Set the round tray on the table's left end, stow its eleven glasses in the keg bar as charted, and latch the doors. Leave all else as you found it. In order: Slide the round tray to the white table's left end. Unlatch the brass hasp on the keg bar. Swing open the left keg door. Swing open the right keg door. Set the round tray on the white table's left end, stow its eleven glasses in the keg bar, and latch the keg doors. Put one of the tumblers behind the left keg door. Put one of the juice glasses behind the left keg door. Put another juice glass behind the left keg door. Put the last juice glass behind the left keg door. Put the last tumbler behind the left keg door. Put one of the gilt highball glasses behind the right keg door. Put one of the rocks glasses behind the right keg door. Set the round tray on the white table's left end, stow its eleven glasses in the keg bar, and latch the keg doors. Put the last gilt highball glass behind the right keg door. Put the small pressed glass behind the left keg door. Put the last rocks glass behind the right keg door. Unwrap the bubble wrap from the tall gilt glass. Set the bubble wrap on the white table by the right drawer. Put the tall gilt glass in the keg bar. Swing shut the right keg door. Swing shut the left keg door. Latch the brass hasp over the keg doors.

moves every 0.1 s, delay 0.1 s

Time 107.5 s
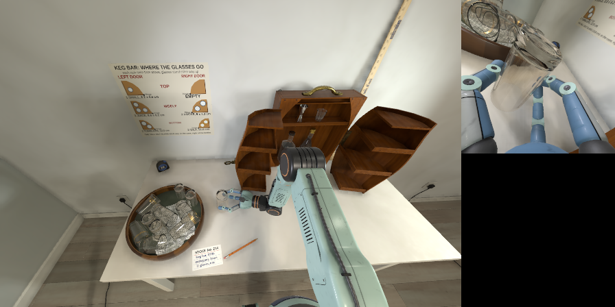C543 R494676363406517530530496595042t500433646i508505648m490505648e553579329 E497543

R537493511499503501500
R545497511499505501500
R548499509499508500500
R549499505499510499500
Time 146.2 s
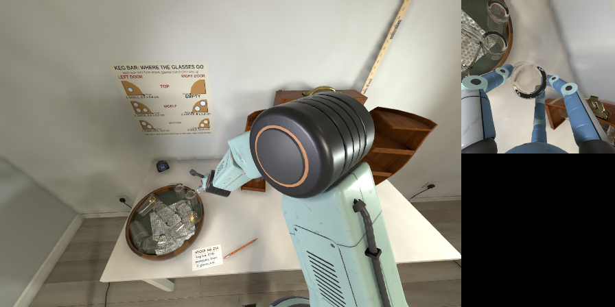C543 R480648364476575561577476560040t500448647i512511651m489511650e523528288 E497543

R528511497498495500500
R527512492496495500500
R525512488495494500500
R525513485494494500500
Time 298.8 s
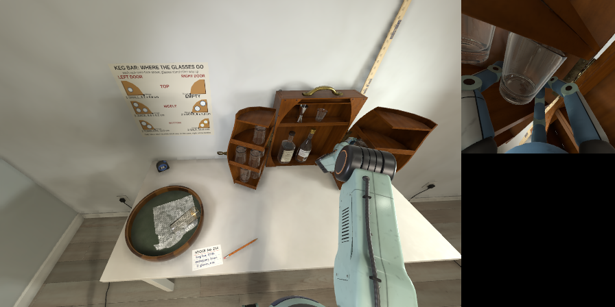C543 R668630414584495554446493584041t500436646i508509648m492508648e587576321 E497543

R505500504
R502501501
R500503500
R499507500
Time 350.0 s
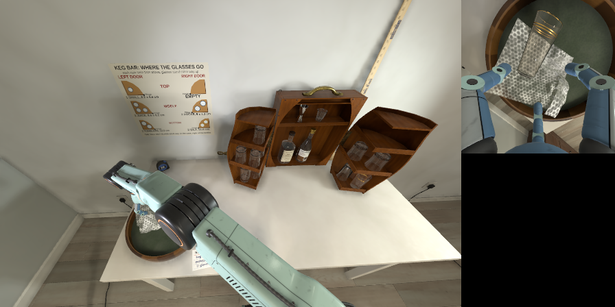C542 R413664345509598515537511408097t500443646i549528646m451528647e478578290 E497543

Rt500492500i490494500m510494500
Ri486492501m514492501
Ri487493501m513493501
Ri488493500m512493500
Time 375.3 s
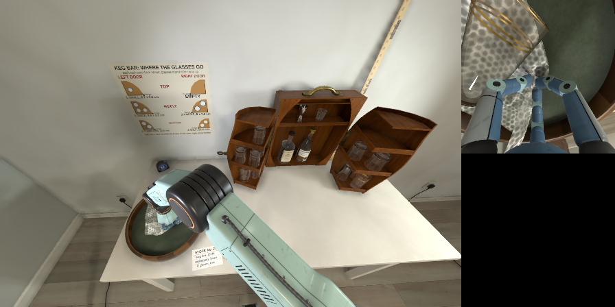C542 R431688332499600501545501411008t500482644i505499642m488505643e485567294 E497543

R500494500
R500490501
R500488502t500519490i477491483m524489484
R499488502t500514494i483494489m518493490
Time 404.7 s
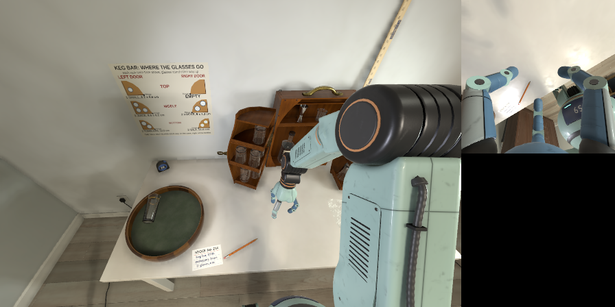C543 R547660335497598483541485410074t500455647i539522647m461522646e549528296 E497543

R445503503501486502500
R445503502501486503500
R445503502501486503500
R445502501502486502500
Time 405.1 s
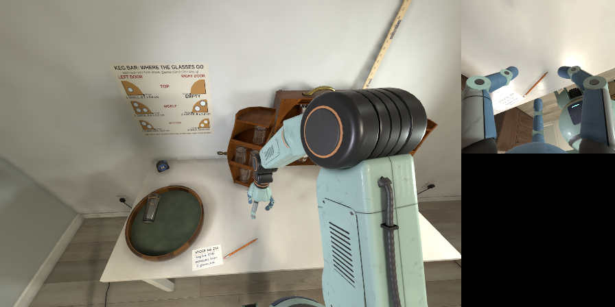C542 R524661336499599483559488420074t500455647i539522647m461522646e537530297 E497543

R445502501502487502500
R446502500502487503500
R446502500503486503500
R446503501504486503500
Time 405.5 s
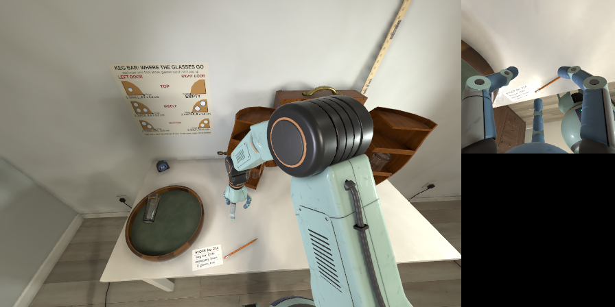C543 R500662337499599486575491434074t500455647i539522647m461522646e525533296 E497543

R445503501504487503500
R445502501504487503500
R445502501504486503500
R445502501504486503500
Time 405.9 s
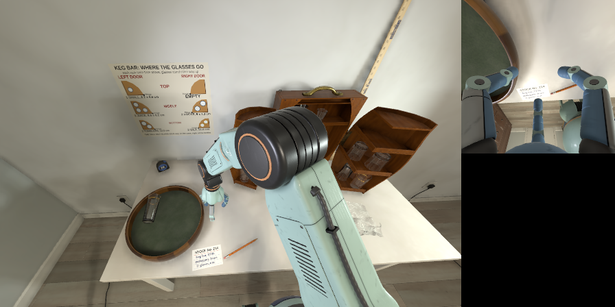C543 R476663337498600492587497451074t500455647i539522647m461522646e513539295 E497543

R446503501505487503500
R446503502506487504500
R446503502506487504500
R446503501506487504500
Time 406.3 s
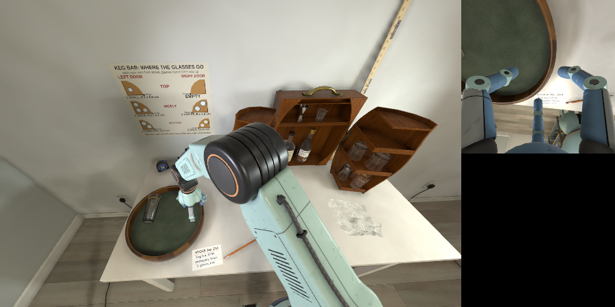C542 R452664338495600498595504470074t500455647i539522647m461522646e501546294 E497543

R445503501506487504500
R446502500507487504500
R447502499507487504500
R447502497507487504500
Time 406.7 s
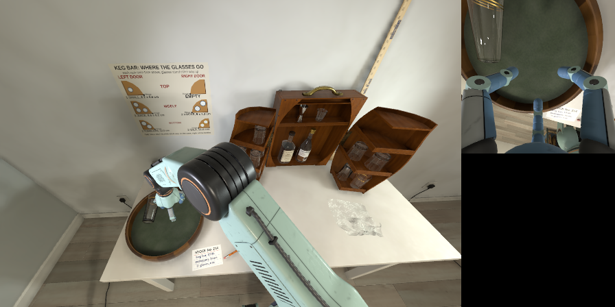C543 R428665339490599506599510490074t500455647i539522647m461522646e490555291 E497543

R447502495507487505500
R459502496506490504500
R481501498
R496500500
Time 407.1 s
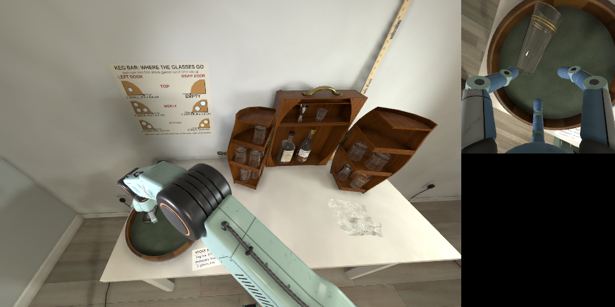C542 R409666337484598513599515507074t500455647i539522647m461522646e483563288 E497543

hold
hold
R500500500
Rt500488500i492496500m509495500
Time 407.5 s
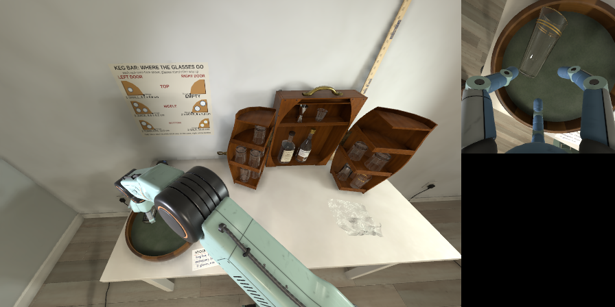C542 R408666337484598513599516507074t500455647i539522647m461522646e483563288 E497543

Rt500483500i491495501m508495501
Rt500485499i491495500m508495500
Rt500489500i491495500m508495500
Rt500494500i492495499m508495500
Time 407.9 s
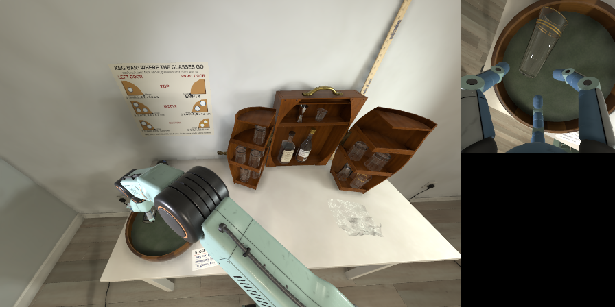C543 R408666337484598513599516507070t500437647i529517647m471517647e483563288 E497543

hold
hold
hold
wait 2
R500511506497500500500
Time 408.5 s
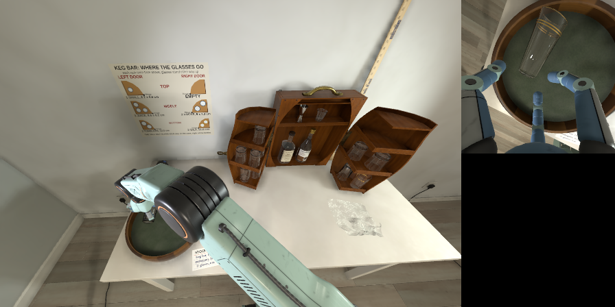C542 R408666337484598513599516507064t500434647i523513646m477513647e483563288 E497543

R500522511494499500500
R499527511494499500500
R498526507
R498523503499500500500
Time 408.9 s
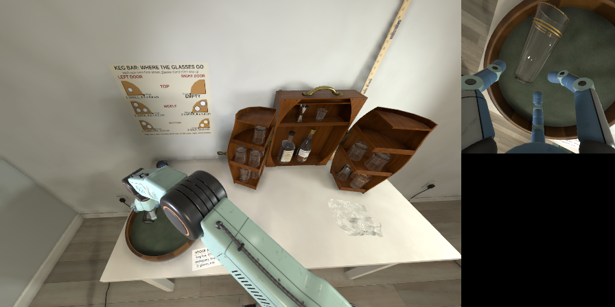C543 R408675341484599506599516507064t500434647i523513646m477513647e481574293 E497543

R498519500
R499515500
R499512500
R499507501
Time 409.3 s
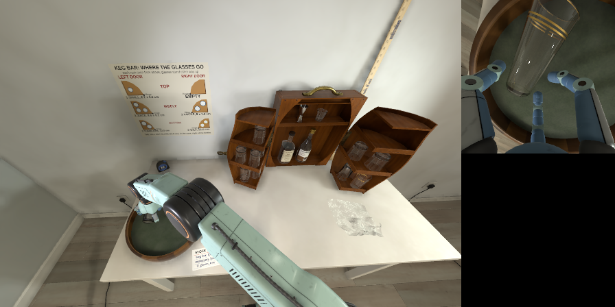C543 R408683341484599505599516507064t500434647i523513646m477513647e480580294 E497543

hold
hold
hold
hold
Rt500515500i494496501m507496500
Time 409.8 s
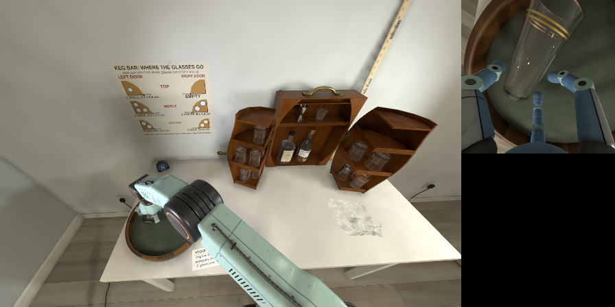C542 R407684341484599505599516507064t500434647i523513646m477513647e480581294 E497543

Rt500521501
Rt500519500i493496500m507496500
Rt500521498i495497499m506497499
Rt500523497i491495497m509493497
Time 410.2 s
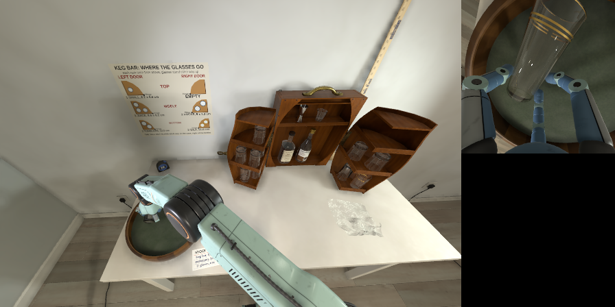C542 R407684341484598506598516507048t500449647i519512648m482513648e480581294 E497543

Rt500523496i490492495m509489495
Rt500523496i490490495m509488495
Rt500523495i492489495
Ri492489496m508488495
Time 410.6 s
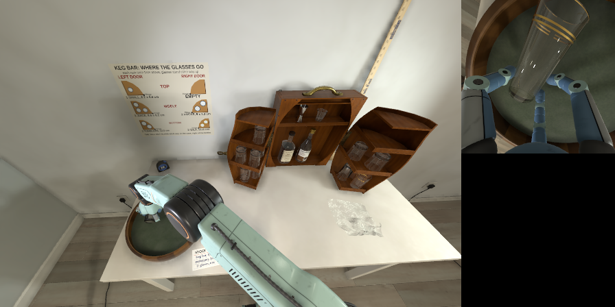C542 R407684341483598506598516507046t500452647i517514648m482515649e480580294 E497543

hold
hold
R502493499
R503485498
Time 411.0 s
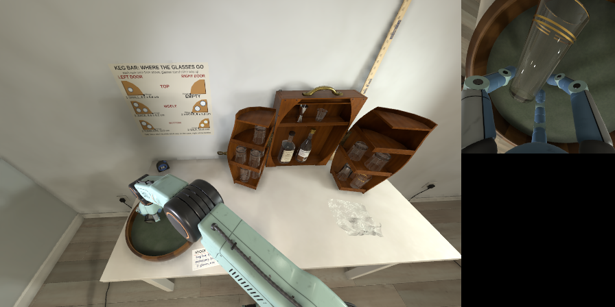C543 R408683341484599505599516507046t500453647i517515648m482516649e480579294 E497543

R503478497
R504476496
R503484497
hold
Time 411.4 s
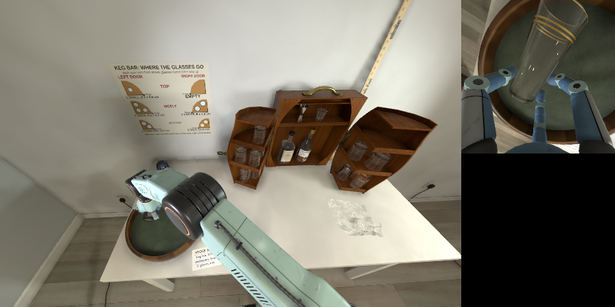C542 R409674340484599506599516507046t500453647i517515649m482516649e482572293 E497543

hold
hold
R521496508501498497500
R543492516502496494500
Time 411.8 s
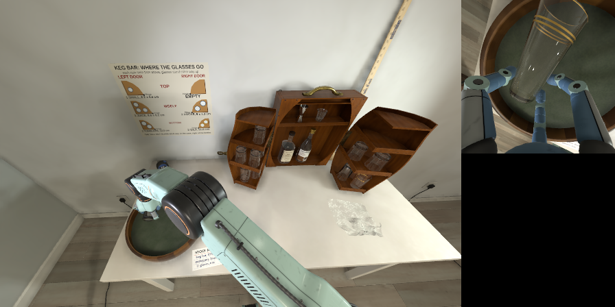C542 R413674341486599506599514508046t500453647i517515649m482516649e484570293 E497543

R552489517502495493500
R554490516501495493500
R553491513501494493500
R554491511501493493500
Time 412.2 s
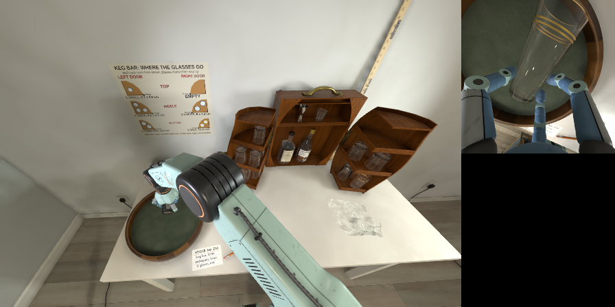C543 R436670348495600507599504516046t500453647i517515649m482516649e493558297 E497543

R553490509501493494500
R554491508500492494500
R555492507499491494500
R556492506499490495500
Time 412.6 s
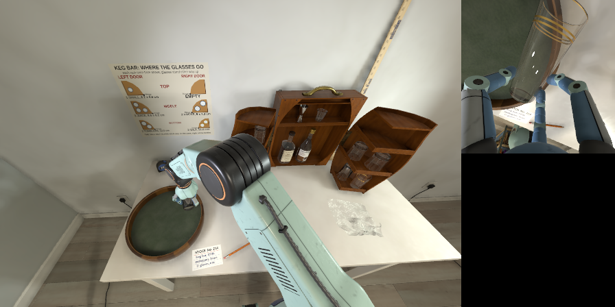C543 R459666351502600507596496528046t500453647i517515649m482516649e504548298 E497543

R555492505500489497500
R556493504500487497500
R556494504499485498500
R555495504499484499500
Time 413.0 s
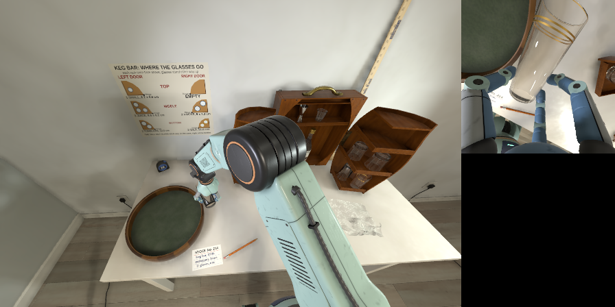C542 R483663353504600507589493546046t500453647i517515649m482516649e516540299 E497543

R555496505501482500500
R555497507502480500500
R553497509503479500500
R553496511505478500500
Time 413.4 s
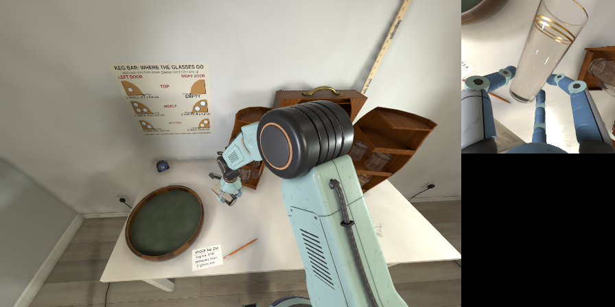C542 R507662356501599510572492569046t500453647i517515649m482516649e529534298 E497543

R552496513506478500500
R551496515507478498500
R552496516508479496500
R552495516509479495500
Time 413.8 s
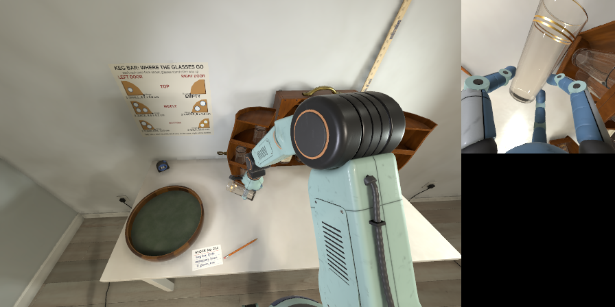C543 R529661362498598520545483587046t500453647i517515648m482516649e541530298 E497543

R552494515510480493500
R553493515510481491500
R553493515509481490500
R553493515509482489500
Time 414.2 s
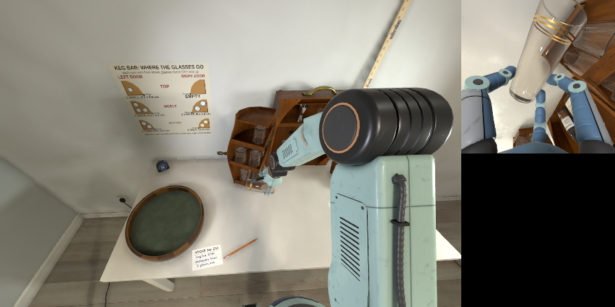C542 R552658369501594534516467593046t500453647i517515648m482516649e551529297 E497543

R552493515509483487500
R553493516509483486500
R553494518509483485500
R553494520509483484500
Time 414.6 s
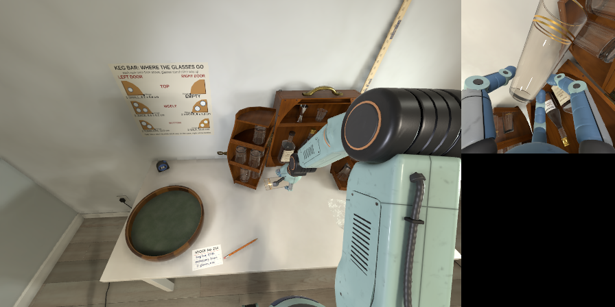C542 R574655377509588547484455588046t500453647i517515648m482516649e560529298 E497543

R551495525510483483500
R549496529511483482500
R545498533512484481500
R541500536513485481500
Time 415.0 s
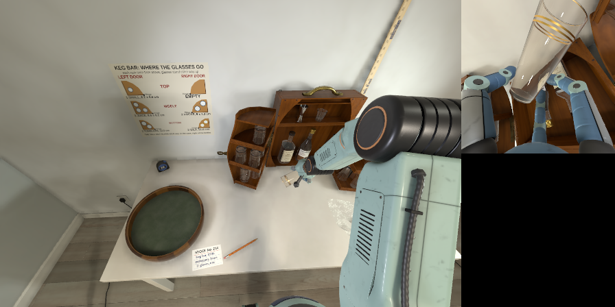C542 R595653389516576563452450572046t500453647i517515648m482516649e569535302 E497543

R540502538515485480500
R538502538516486479500
R537503537516487477500
R537503535517489475500
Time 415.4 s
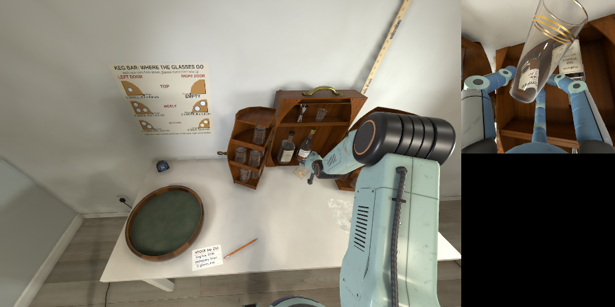C542 R613654406521554582424457548046t500453647i517515648m482516649e578548310 E497543

R537503530518491474500
R535502524518493473500
R534503516517496472500
R531503510516498473500
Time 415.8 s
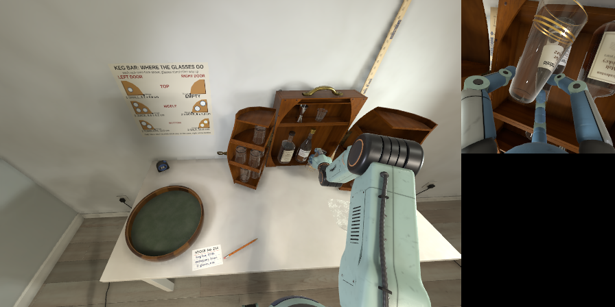C543 R629654416527522594407482531046t500453647i517515648m482516649e588567317 E497543

R519502504510500483500
R504501501504500494500
hold
hold
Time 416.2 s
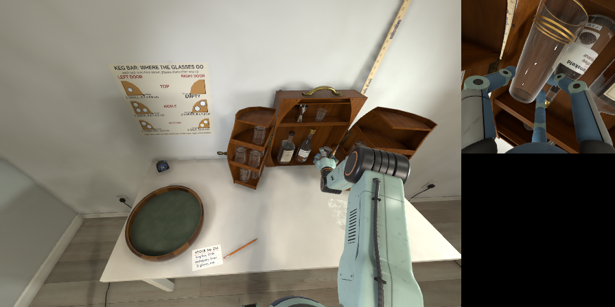C542 R634654417529509595405493530046t500453647i517515648m482516649e592575318 E497543

R500500501500500500500
hold
R501500505
R504501514499500500500
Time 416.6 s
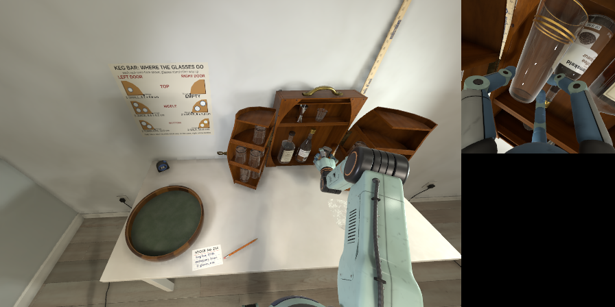C542 R634654418529509595405493530046t500453647i517515648m482516649e592575319 E497543

R506501522
R507501525
R507500525
R507500525
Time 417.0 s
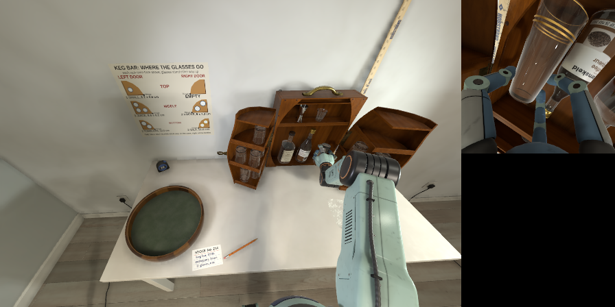C543 R637654428529510595405494530046t500453647i517515648m482516649e592582320 E497543

R507499525
R506500523
R506500519
R505500515
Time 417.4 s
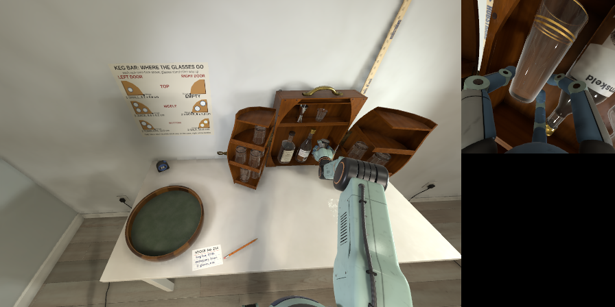C543 R640654438529510595405494530046t500453647i517515648m482516649e592590322 E497543

R503499510
R501500505
R500502501
R500507499
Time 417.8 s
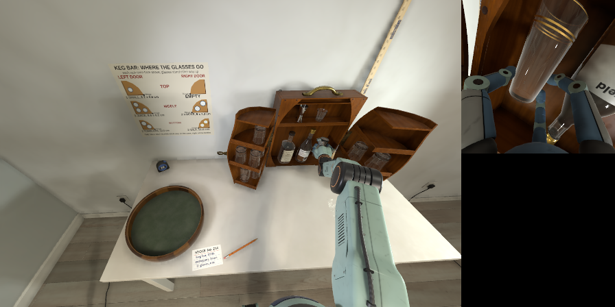C543 R641655441529510595405494530046t500453647i517515648m482516649e592593322 E497543

R500510499
R501511500
R500510500
R500511500
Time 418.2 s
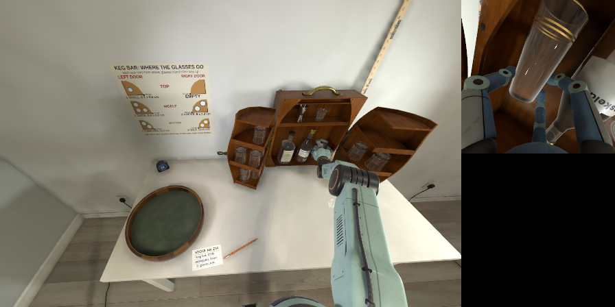C543 R641659441529510595405494530046t500453647i517515648m482516649e592597322 E497543

R500511500
R500510500
R500511499
R500511499
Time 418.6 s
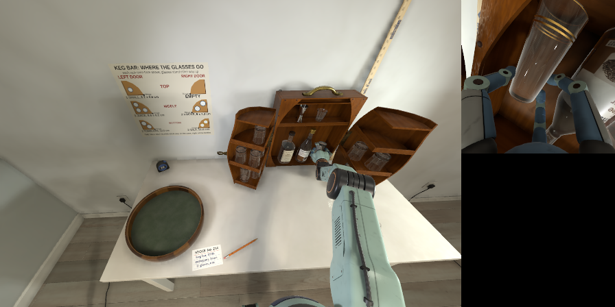C543 R641664441529510595405494530046t500453647i517515648m482516649e592602323 E497543

R500508500
hold
hold
hold
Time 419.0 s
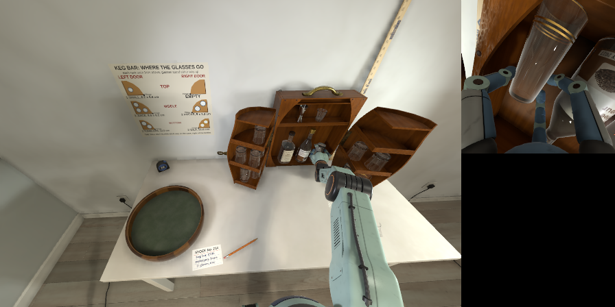C542 R641666441529509595405494530046t500453647i517515648m482516649e592604323 E497543

Rt500493500i506504500m496502500
Rt500488500i507504500m493504500
Rt500484499m492505500
Rt500493499i506502500m494503500
Rt500503500i503499499m499498499
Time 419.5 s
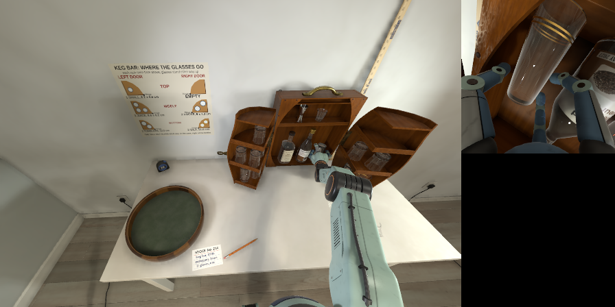C543 R641666441529510595405494530066t500439646i523519648m475521649e592604323 E497543

Rt500508501i502497499m500496499
Rm500496499
Ri501498499m500497499
hold
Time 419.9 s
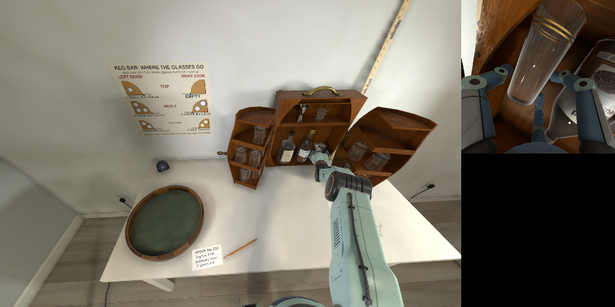C543 R641666441529510595405494530059t500447647i525516647m474516647e592604323 E497543

hold
R500500498
R497501491m499499499
R493501482m499498499
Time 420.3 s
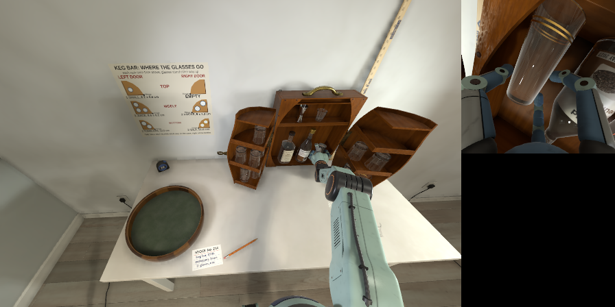C543 R641666440529510595405494530059t500447647i526515647m474516647e592602322 E497543

R490500472m500499499
R489499466m500501500
R493499477
R498500492m500501501
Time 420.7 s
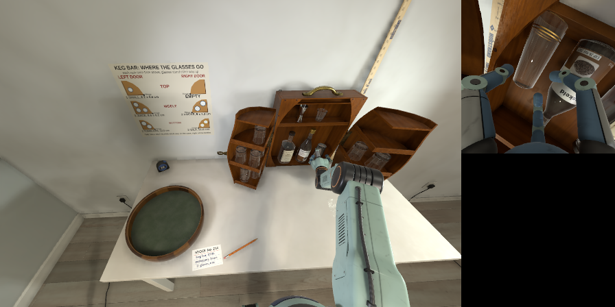C542 R637666428529510595405494530059t500447647i526515647m474515646e592591322 E497543

hold
hold
R496489482t500505500i516509500m485508500
R492477464t500501500i519511500m481510500
